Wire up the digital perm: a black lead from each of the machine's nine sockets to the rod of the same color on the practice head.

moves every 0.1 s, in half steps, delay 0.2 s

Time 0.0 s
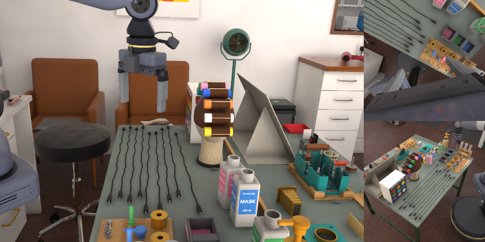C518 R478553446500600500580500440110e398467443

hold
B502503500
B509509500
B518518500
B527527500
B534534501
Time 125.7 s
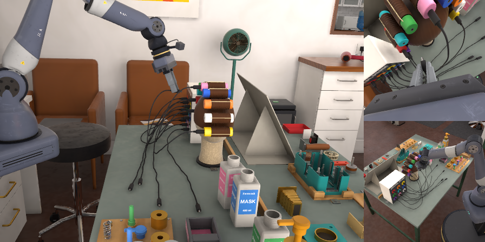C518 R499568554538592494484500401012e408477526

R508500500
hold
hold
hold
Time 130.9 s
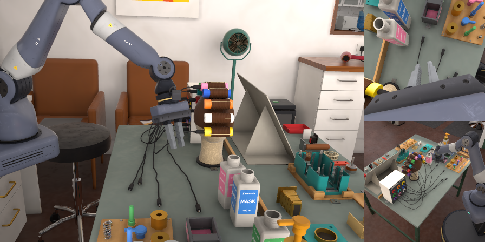C518 R501598477522592467418499443019e427488501

R522566425500532497500
R530562440499530499500
R541552461499530499500
R544540481499530499500
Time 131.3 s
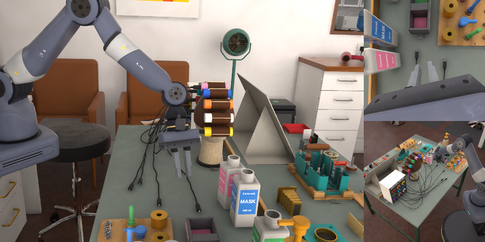C518 R508614460513592463406500467019e439503493

R538526497500528500500
R523514502500518500500
hold
hold
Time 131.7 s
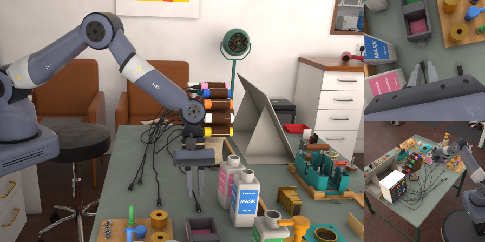C518 R515621457505592461401499485019e446515492

hold
hold
hold
R499498501
hold
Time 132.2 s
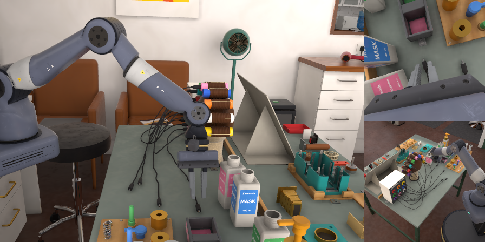C518 R516621457505592461401500486019e446515492

R499496501
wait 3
R499522501501504499500
R500542503501506499500
R500542503
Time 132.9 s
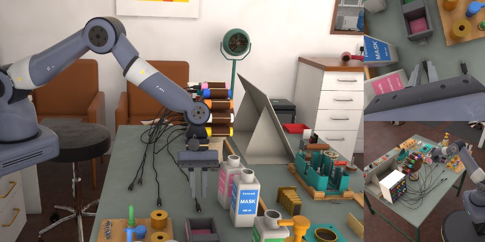C518 R516623457505592461401500487019e447516492

R501528501
R497516500
R497506500
hold
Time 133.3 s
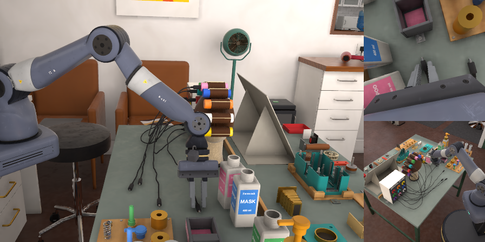C518 R516630458505592461401500488019e449521492

R499498501500500500481
hold
hold
hold
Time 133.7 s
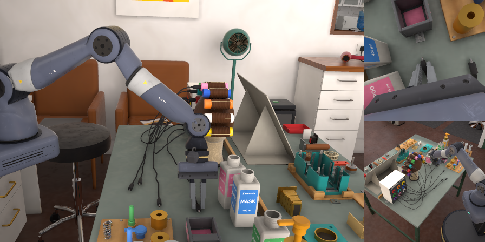C518 R516630458505592461401500488013e449521492

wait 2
R484486499500484500500
R472472501500468500500
R464456510500464500500
R464448524500464500500
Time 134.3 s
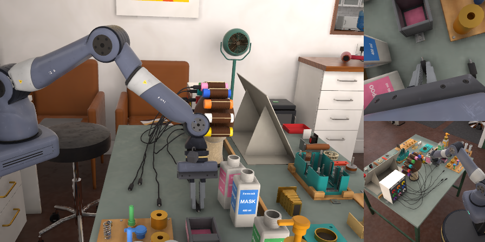C518 R513627458509592462403500476012e446515491

R472440542500462500500
R482438556500462500500
R486438563500464500500
R490438564500464503500
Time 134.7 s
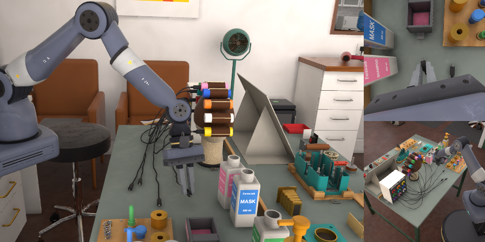C518 R508617464519592465412500453012e437500495

R490436564500462503500
R489440566500462500500
R491438567501462499500
R490440564501464501500
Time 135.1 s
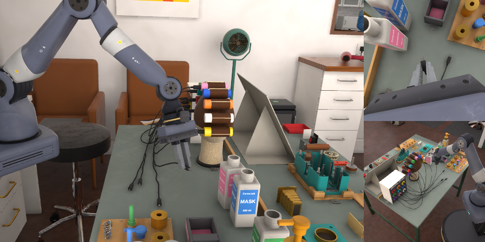C518 R505602480528592472430499428012e428489501

R490440564501464501500
R490440564500462500500
R492442563500462500500
R493446558501464501500
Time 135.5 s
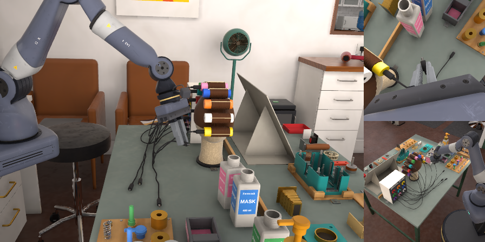C518 R504590492534592480450500413012e418481506

R501454552501464501500
R511464545500462500500
R524482530500462500500
R529498516500464500500
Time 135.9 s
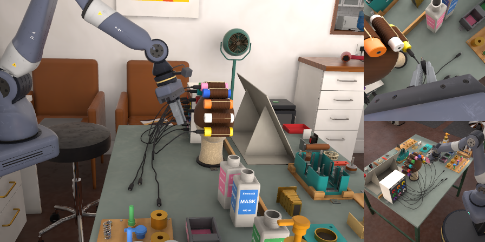C518 R504579506538592491479499402012e412477508

R520504505500478500500
hold
hold
hold
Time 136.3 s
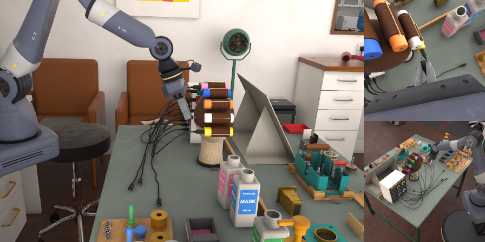C518 R508579508539592498496499400012e414478508

hold
hold
hold
R499500499
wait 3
R517500499501482499500
R531500498501470499500
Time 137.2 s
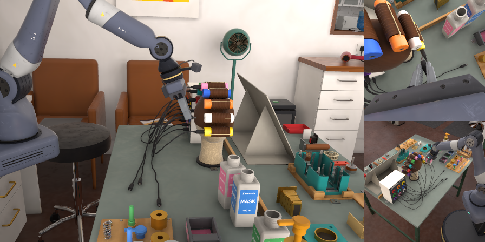C518 R508579507539592498496499400012e414478507

R531500498501478501500
R523498502500492500500
R517500502
R517498502
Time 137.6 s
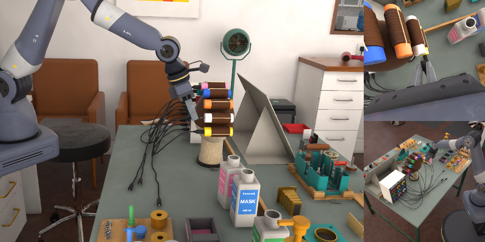C518 R514579507538592504511500401012e419481506

R517498502
R518498500
R523498502
R523498502
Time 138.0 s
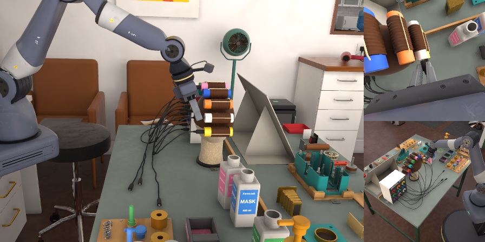C518 R517579508538593504511500401012e421483506

R523498502
hold
hold
R511500499
R501500499500500494510
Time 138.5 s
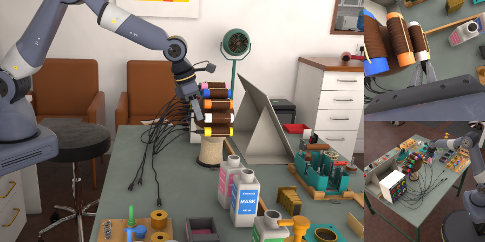C518 R517579508536593504511500401012e422484506

R499500499501500496507
hold
hold
R497494500
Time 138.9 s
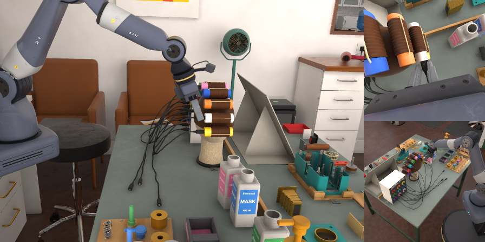C518 R517579508538592504511500401019e421483506

R492478500
R483464498500504500500
R471466496500516500500
R461478492500530500500
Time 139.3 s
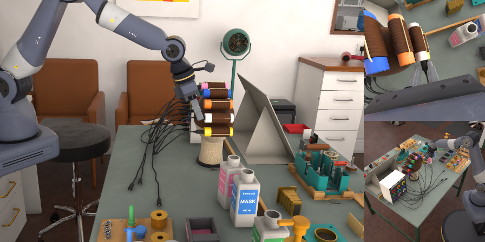C518 R516576508539592504510500401019e418481506

R450494484500536500500
R442508475500538500500
R436520469500538500500
R437530468499538499500
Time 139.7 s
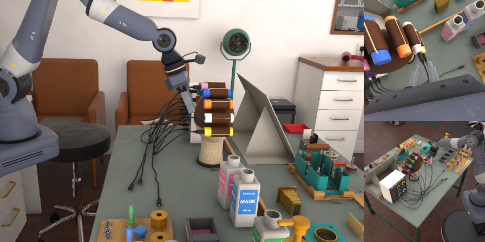C518 R507573505539592496489500401019e410476507

R440540470499538501500
R445546474499538501500
R448552474500538500500
R451554474500538500500
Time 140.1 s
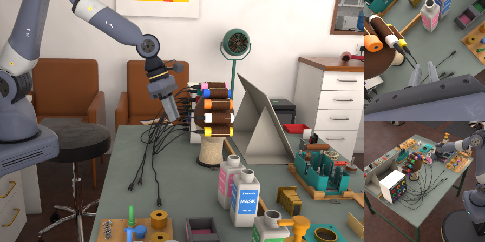C518 R494581498536592485461500408019e406474507

R451556474500538500500
R452556475500538500500
R451556477500538500500
R452556475500538500500
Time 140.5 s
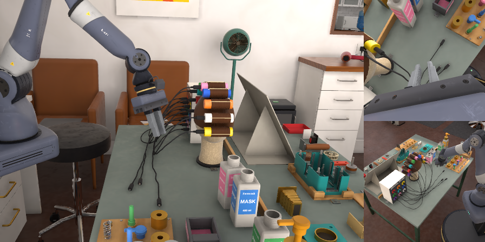C518 R483593493531592475437500422019e410476507

R452556475500538500500
R452554475500538500500
R456552480500538500500
R461550481500538500500
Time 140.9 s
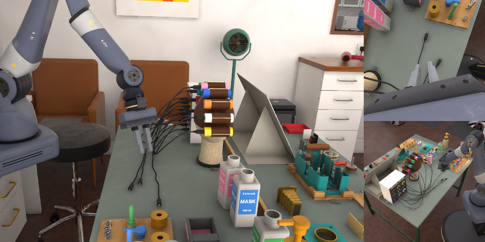C518 R473605487522592468418500443019e416479506

R470548486500538500500
R477542490500538500500
R488538495500538500500
R494532497500536500500
